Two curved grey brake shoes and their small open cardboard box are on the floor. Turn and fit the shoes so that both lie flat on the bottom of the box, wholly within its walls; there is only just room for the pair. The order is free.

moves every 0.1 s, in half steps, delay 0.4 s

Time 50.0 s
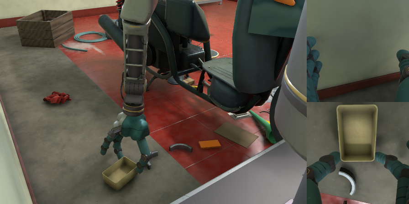C530 R474702461494599491424501565085t500441732i537634727m500555734r463635727e500515427 L531618241407519469468497595202t500620732i537383734m500383734r463383734e666514227

Rt500501500i500498501m500498500r500499501
Rt500499500i500496502m500500499r500496502
Rt500498500m500501500
R500498500t500497500m500501500r500498501
Rt500497500m500502500
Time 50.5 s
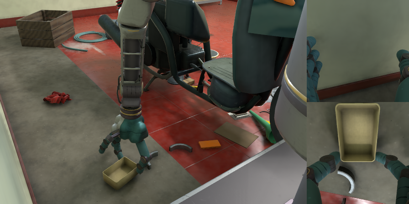C530 R473702462495600493424500564086t500442732i537644722m500556734r463644722e499515426 L531618241407519469468497595202t500620732i537383734m500383734r463383734e666514227

Rt500494500i500504498m500506500r500505497
Rt500493500i500514491m500507500r500513491
Ri500517489m500506500r500518488
Rt500497500i500516488r500516488
Ri500510491r500511491
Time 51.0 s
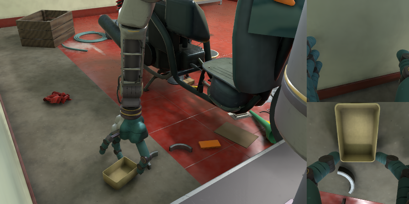C530 R473702462495600493424500564093t500438732i537641723m500559734r463641724e499515426 L531618241407519469468497595202t500620732i537383734m500383734r463383734e666514227

Ri500506494
Rr500504497
Ri500503498r500502498
hold
R500492500t500503500m500497501
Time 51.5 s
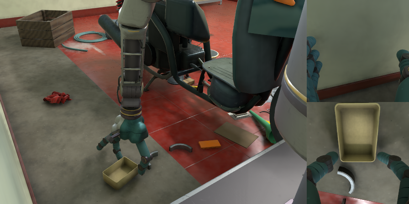C530 R473702462495600493424500565103t500433732i537661709m500564734r463662708e499515426 L531618241407519469468497595202t500620732i537383734m500383734r463383734e666514227

R503468504t500508500m500492501
R506442505t500512500m500488500e436424536
R514436512504494500500t500512500m500488500e439414547
R528448515506488497500t500512500m500488500e463432544
R535466516506484497500t500512500m500488500e486456536
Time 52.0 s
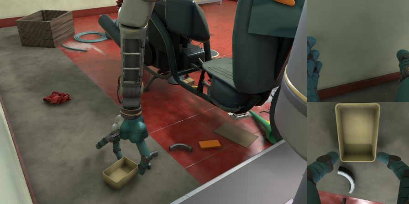C530 R474701462494600493423500564098t500435732i537664707m500561735r463664707e496512427 L531618241407519469468497595202t500620732i537383734m500383734r463383734e666514227

R535478516506484497500t500512500m500488500e505470539
R535484516506484497500t500513500m500487500e510480537
R532488517508484497500t500513500m500488500e505486521
R536492514508484497500t500513500m500489500e489498487
R538496513508484497500t500505499i500498502m500492498r500499502e478508464
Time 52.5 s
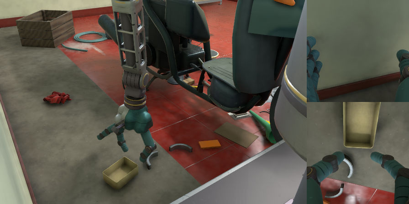C530 R478690466494600500418496557066t500451732i537664707m500545735r463664707e488497438 L531618241407518469468497595202t500620732i537383734m500383734r463383734e666514227

R540498519510482498500t500502500i500500499m500498500r500501500e473518443
R546504524514480498500t500503499i500499500m500496499r500500501
R539504525514482498500t500512496i500496503m500484495r500495504
R519500516510490498500t500501500i500502499m500499500r500499500
Rt500507498i500497503m500490497r500497503
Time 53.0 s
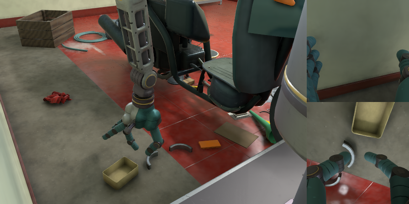C530 R488690471496600507409493542034t500466732i537663708m500528734r463664707e487496437 L531618241407519469468497595202t500620732i537383734m500383734r463383734e666514227

R500498500t500496502i500502498m500509503r500504497
hold
Ri500504496r500502498
R500498500t500499501i500504496m500503501
R500518500
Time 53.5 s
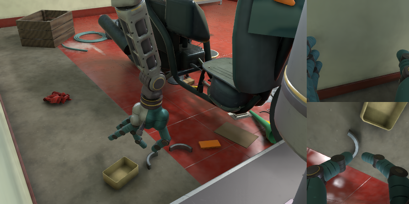C530 R493690474495599512406491534020t500472730i537661709m500520732r463662708e485500429 L531618241407519469468497595202t500620732i537383734m500383734r463383734e666514227

R499542502500498500500i500504496
R498550504i500508493
R498542504
R496532503
R500528504i500506494
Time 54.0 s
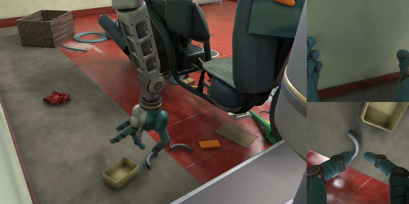C530 R493693474496599513406492534030t500469732i537656714m500528734r463664707e486501429 L531618241407519469468497595202t500620732i537383734m500383734r463383734e666514227

R497524505e545530508
R499520506e540530501
R498514504i500506494e528522499
R497506505501500503500i500506494e517512502
Re509506500
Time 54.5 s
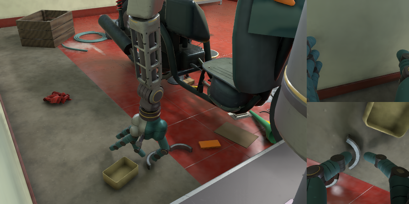C530 R493704475497599513406493533030t500470732i537661710m500528734r463664707e500510436 L531618241407519469468497595202t500620732i537383734m500383734r463383734e666514227

hold
R499500502
hold
hold
R500500500t500502500i500505495m500498500
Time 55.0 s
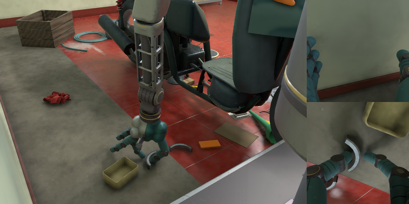C530 R493706476496599513406492533030t500470732i537659711m500528734r463664707e505513436 L531618241407519469468497595202t500620732i537383734m500383734r463383734e666514227

Rt500505500m500495500
Ri500505495
Rt500505500m500495500
Rt500505500m500495500
Rt500505500m500495500
Rt500505500m500495500
Rt500505500m500495500
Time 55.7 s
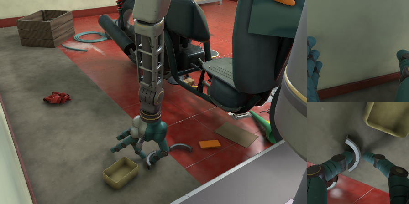C530 R493706476496599513406492533022t500474732i537658712m500524734r463664707e505513436 L531618241407519469468497595202t500620732i537383734m500383734r463383734e666514227

Rt500505500m500501500
Rt500502499i500506495m500496498r500499501
Rt500506497i500502498m500488495r500493506
Rt500510495i500496503m500480492r500490508
Rt500511495i500490508m500480492r500490508
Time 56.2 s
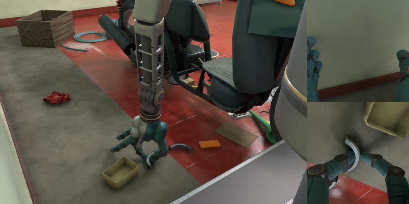C530 R493706476496599513406492533011t500479732i537658712m500518735r463664707e505513436 L531618241407519469468497595202t500620732i537383734m500383734r463383734e666514227

Rt500512495i500491507r500490508
Ri500494504r500490507
Ri500496503r500489507
Ri500498501r500489507
R500496500i500501499r500489507
